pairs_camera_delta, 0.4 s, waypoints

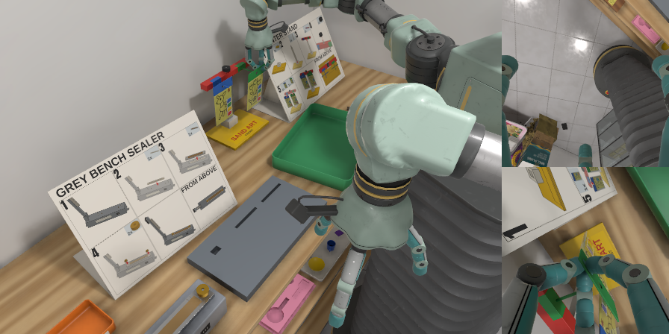R 34 -333 1394, 8 64 76, -11 76 -63, 0, tips 0 -9 145, 8 4 146, -6 3 145. L 146 136 568, 2 75 66, -51 -56 65, 142, tips 0 82 147, 71 -41 147, -71 -41 147. Base. Camera 892, -1 -75 -66

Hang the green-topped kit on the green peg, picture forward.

R: position x=-12 y=-6 z=+9 rotation rx=-1.1 ry=+1.1 rz=-0.4 grip=-1 thumb thumb_x=+0 thumb_y=+5 thumb_z=-3 index index_x=-10 index_y=-7 index_z=-7 middle middle_x=+10 middle_y=-2 middle_z=-5 | L: position x=+0 y=+0 z=+0 rotation rx=-0.1 ry=+0.0 rz=+0.0 | base forward=+0 left=+0 turn_left=+0.0
